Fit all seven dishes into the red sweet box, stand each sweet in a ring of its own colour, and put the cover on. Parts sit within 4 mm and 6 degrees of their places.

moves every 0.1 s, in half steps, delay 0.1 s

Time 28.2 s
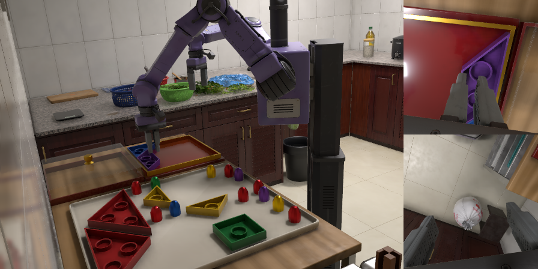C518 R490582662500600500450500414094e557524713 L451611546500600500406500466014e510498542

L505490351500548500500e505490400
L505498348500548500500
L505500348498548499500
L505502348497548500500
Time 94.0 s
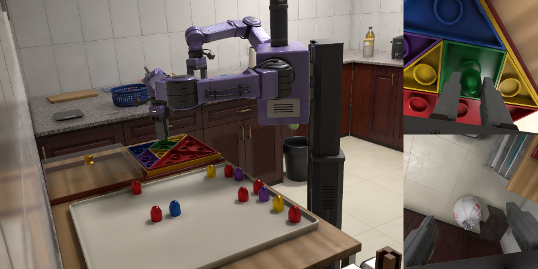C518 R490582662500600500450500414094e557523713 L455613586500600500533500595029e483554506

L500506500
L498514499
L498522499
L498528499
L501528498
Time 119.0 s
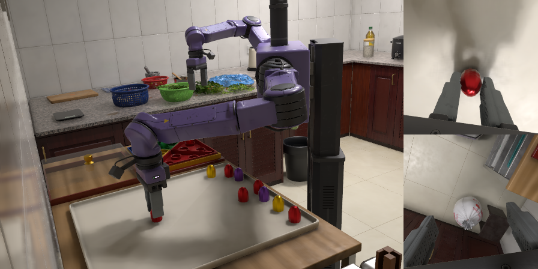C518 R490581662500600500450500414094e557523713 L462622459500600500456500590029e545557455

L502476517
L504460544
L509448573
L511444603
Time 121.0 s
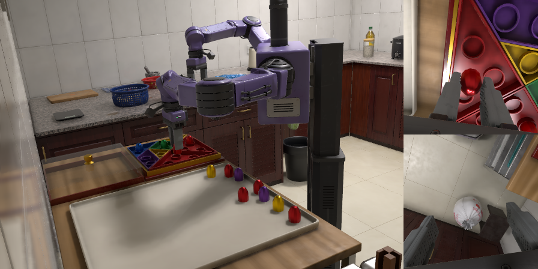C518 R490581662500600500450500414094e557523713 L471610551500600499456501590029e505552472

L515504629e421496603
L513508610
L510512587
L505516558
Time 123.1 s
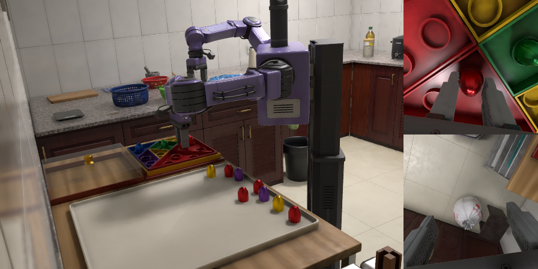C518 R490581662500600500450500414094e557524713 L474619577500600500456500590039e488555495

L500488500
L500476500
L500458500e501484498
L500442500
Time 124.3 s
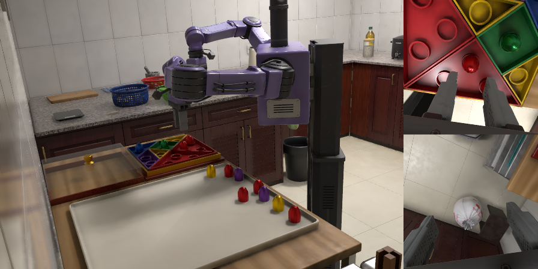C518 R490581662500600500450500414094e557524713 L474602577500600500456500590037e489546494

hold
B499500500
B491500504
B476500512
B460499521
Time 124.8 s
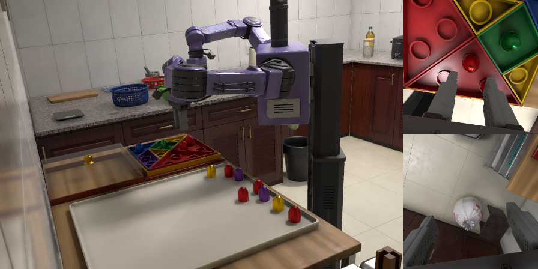C518 R491582662500600500450500414094e558524713 L474602577500600500456500590037e490546494

L514494496 B450499527
B448499526
B454499523
B466499518
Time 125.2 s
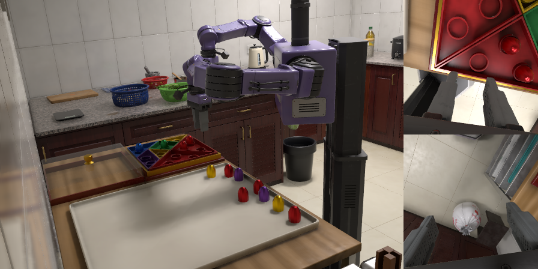C518 R507581653500600500455500411094e569524709 L496602567500600500451500587037e515546486

L489504504 B483499510
hold
L492504501
hold
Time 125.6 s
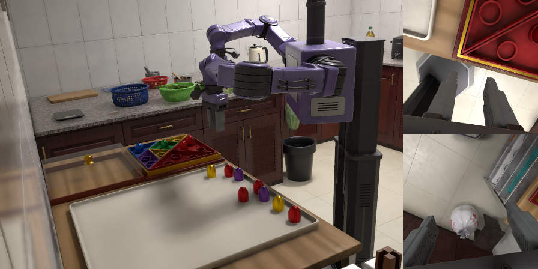C518 R513581649500600500459500409094e574524707 L505602563500600500447500585037e528546482

hold
hold
hold
hold
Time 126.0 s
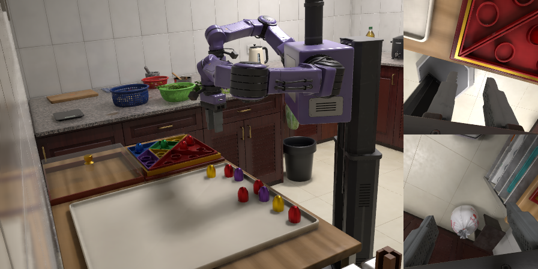C518 R513581649500600500458500409094e574524707 L505602563500600500447500585037e527546483

hold
hold
hold
L501500496500500500505 B500500500
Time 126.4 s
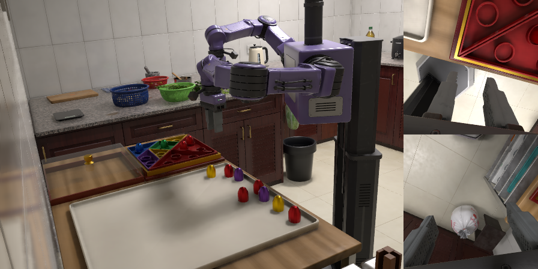C518 R512582650500600500458500409094e574524707 L504602563500600500448500585037e527546483

L498500486
L493500464
L490500439
L487500410
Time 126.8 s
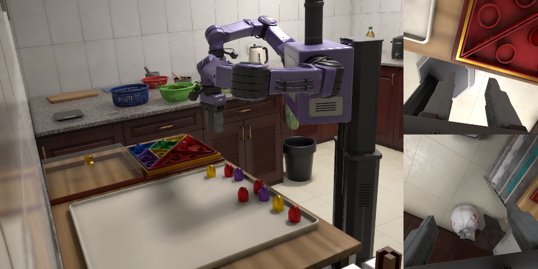C518 R512582650500600500458500409094e574524707 L504602561500600500448500585042e528546481

L486502389e565520421
L483508377e574524419
L482516371500500500500e581528424
L483528377e580528431
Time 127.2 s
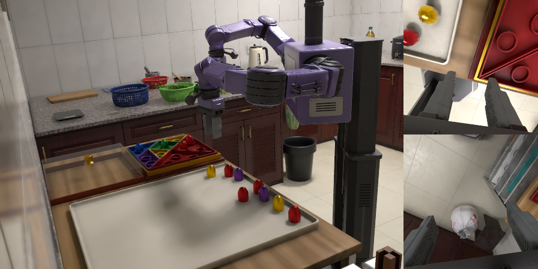C518 R513582650500600500458500409094e574524707 L502602546500600500447500585042e538548470

L485540386e574532441
L489546404e562528457
L491550424e546522470
L493542451
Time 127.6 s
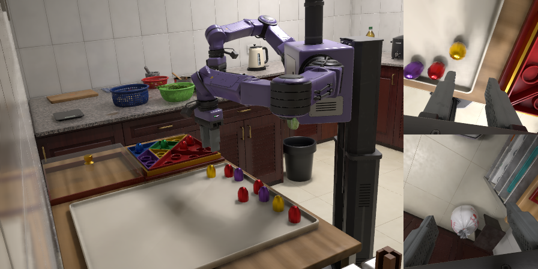C518 R513581650500600500458500409094e574523707 L500608527500600501448500585042e550553460

L495532471
L497520488
L499510494
hold
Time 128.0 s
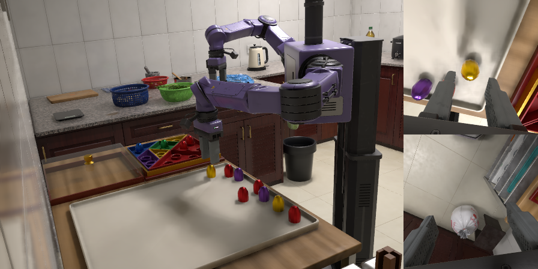C518 R513581650500600500458500409094e574523707 L499613521500600500448500585042e554555458

hold
hold
L500506500
L498512499
L498524499
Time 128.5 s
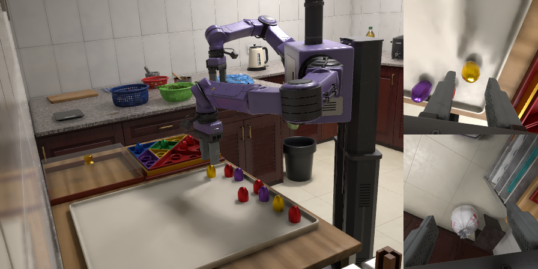C518 R513581650500600500458500409094e574523707 L499614520500600500447500585042e554555458

L498532499
L500534500
L500532500
L500524500
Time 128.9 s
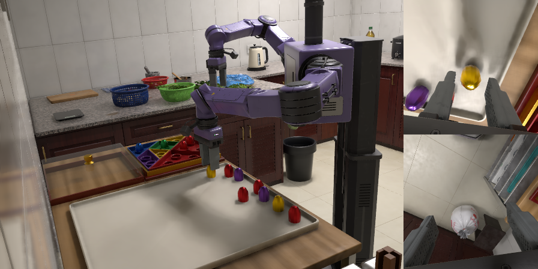C518 R513581650500600500458500409094e574523707 L498619520500600500447500585042e554556458

L500516500
hold
hold
hold
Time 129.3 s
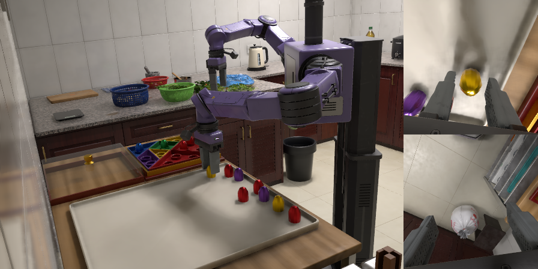C518 R513581650500600500458500409094e574523707 L498622520500600500448500585042e554557458

L500500500500500500483
hold
hold
hold
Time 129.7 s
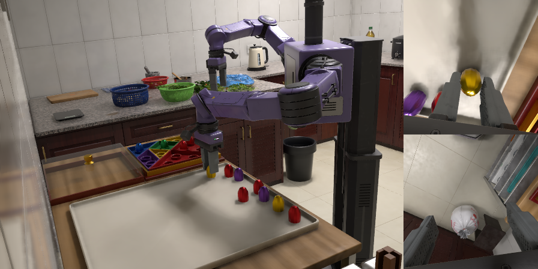C518 R513581650500600500458500409094e574523707 L498622520500600500448500585029e554557458

L499498502
L498490506
L494476513
L487458536
L477442558
L466432585
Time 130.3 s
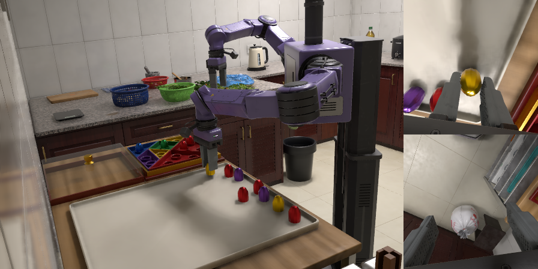C518 R513581649500600500458500409094e574523707 L498619522500600500447500585029e552556459

L458430605e415474565
L454440619
L452454625
L451470627
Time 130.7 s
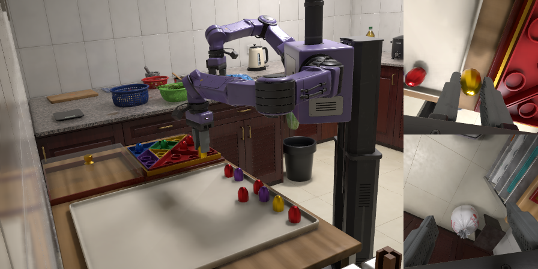C518 R513581650500600500458500409094e574523707 L491608537500600500447501585029e539552468

L451484627e424488606
L451494627e431494613
L451498627e441500614
L451500627e447502622
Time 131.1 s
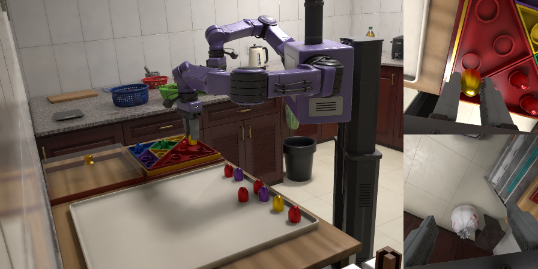C518 R513582650500600500458500409094e574524707 L483605557501600499448501585029e526549485

L451500627e455506628
L451502627
L449506626
L451514620
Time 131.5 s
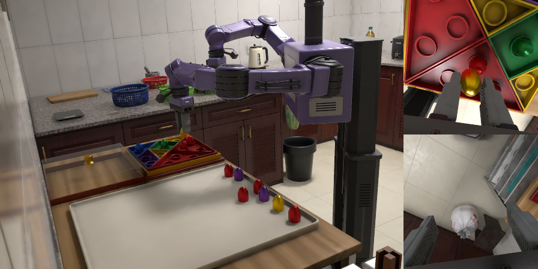C518 R513582650500600500458500409094e574524707 L475604577501600499448501585029e517549505

L456524611
L464534591
L471538569e507530587
L481536544e508528555
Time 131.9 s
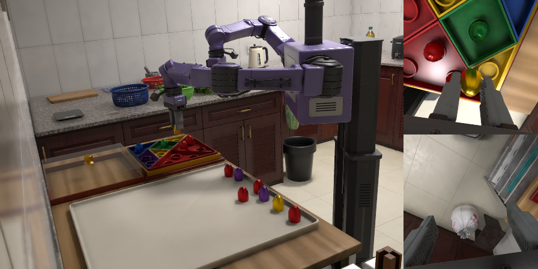C518 R512582650500600500458500409094e574524707 L468607595501600499448501585029e515551527

L489530524e505522532
L493520509e502514517
hold
hold
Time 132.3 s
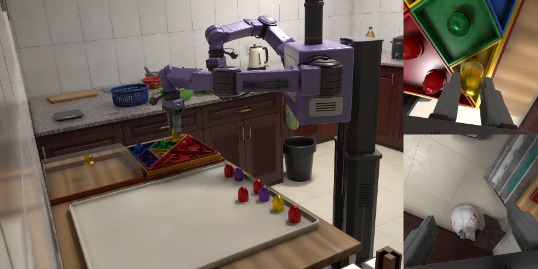C518 R512581650500600500458500409094e574524707 L465612601500600500448500585029e516554535

hold
L500500500
hold
L500502500
L500510500
L501518498
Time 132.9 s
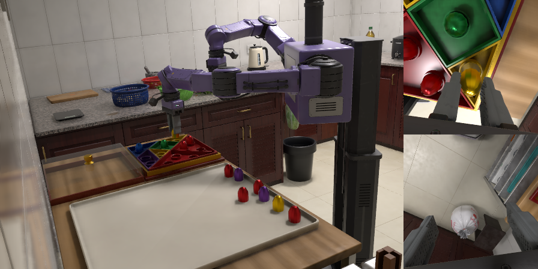C518 R513582650500600500458500409094e574524707 L465613601500600500447500585029e516555535

L501526498
L501528498
L500526500
L500520500
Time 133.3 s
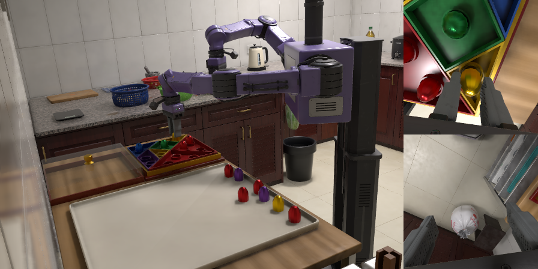C518 R512582650500600500458500409094e574524707 L465617601500600500447500585029e516557535

L500514500
hold
L500504500
L500502500500500500510
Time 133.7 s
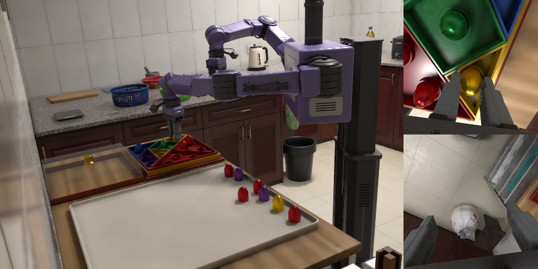C518 R513582650500600500458500409094e574524707 L465619601500600500448500585029e516557535

L500500500500500500508
hold
hold
L500494500
L500484500
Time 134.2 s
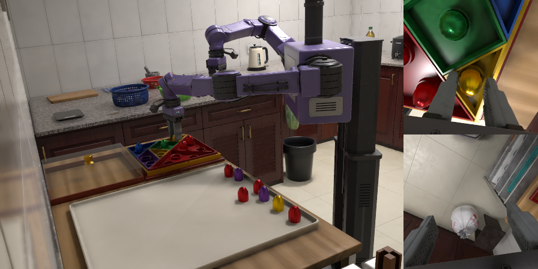C518 R513582650500600500458500409094e574524707 L465619601500600500447500585037e516558535

L501470498
L504454495
L511450483500494500500e495478471
L521458463500484500500
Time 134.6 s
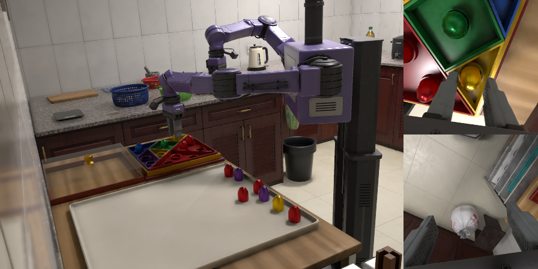C518 R512582650500600500458500409094e574524707 L465616601500600500448500585037e516555535

L535470436500474500500
L550484407500464500500
L562492386500456500500e506476357
L571500375501450498500
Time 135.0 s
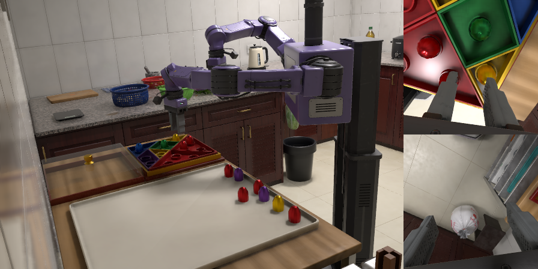C518 R512582650500600500458500409094e574524707 L469610593499600500438499579037e515551522

L574500370501448498505
L576502369500446497500
L576502369500446497500e554482364
L574502370500446497500e562488373
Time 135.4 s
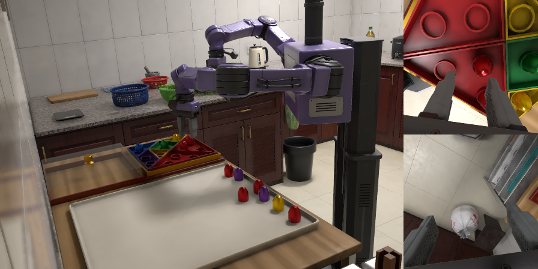C518 R512582650500600500458500409094e574524707 L481609573498600501419498559042e520547498

L574502370500448497500e574494375
L574502370500448497500e584496380
L576502369500448497500e596502385
L576502369500446497500e608510389
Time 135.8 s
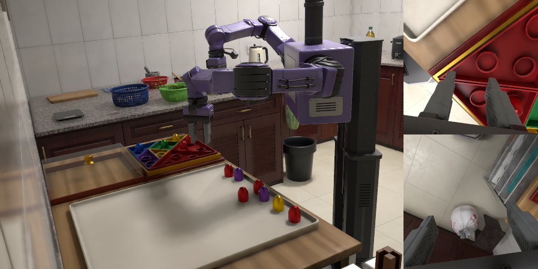C518 R512582650500600500458500409094e574524707 L492610553499600501406498533042e531546478

L573502372500448497500
L571504378498450499500
L564510390498454499500
L555518408498462499500
